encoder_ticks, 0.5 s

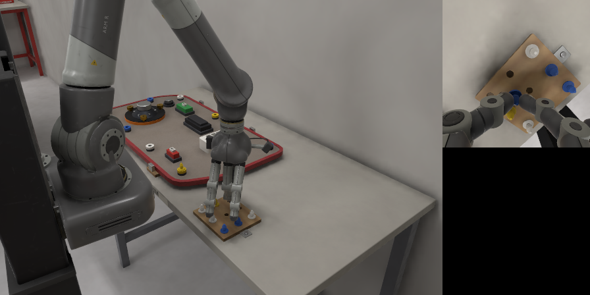R joints -33 13 -40 140 -3 39 111, 376 -53 925, -7 -7 -100, -69 -72 10, 5, tips 0 -15 176, 30 105 172, 0 13 178, -30 104 172. Torso joints 762. Base. Camera -52 -757 1516, 43 76 -48, 86 -50 -2
1674,2196,1588,3642,2011,2491,3310,5,0,-15,176,30,105,172,0,13,178,-30,104,172,762,0,0,2048

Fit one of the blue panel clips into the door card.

1622,2302,1628,3452,2048,2625,3328,0,0,-5,172,30,98,175,0,-3,172,-30,95,177,762,0,0,2048
